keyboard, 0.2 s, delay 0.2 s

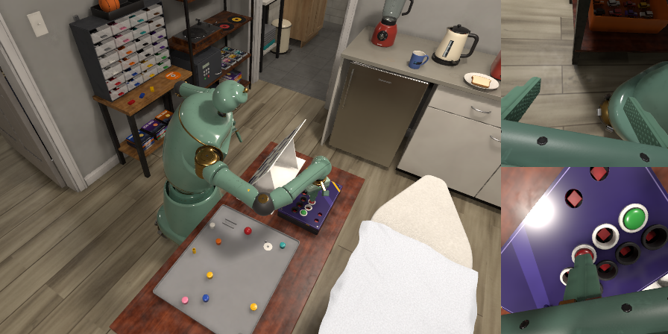R 317 1132 934, 0 100 0, -89 0 -45, 0. L -69 1372 1570, 45 77 -45, -71 0 -70, 110. Base. Camera 1930, 2 71 71, 100 -3 0

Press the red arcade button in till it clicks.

R> a1 f7
